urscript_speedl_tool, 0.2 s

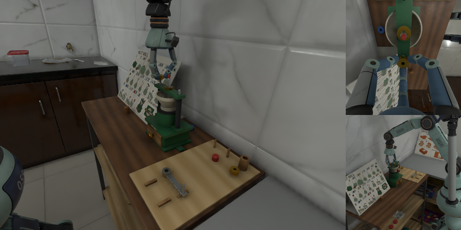R -40 158 627, 2 100 -1, -100 2 -7, 22, tips 0 -20 146, 16 10 146, -16 8 146. Base. Camera 394, 2 45 89, 100 -4 0

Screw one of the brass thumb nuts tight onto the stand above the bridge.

speedl(in_tool([0.001, -0.003, 0.012, 0.00, 0.00, 0.00]), a=5)
rq_move(242)
set_thumb([0.000, 0.000, 0.000])
set_index([0.000, 0.000, 0.000])
set_middle([0.000, 0.000, 0.000])
set_base([0.000, 0.000, 0.00])
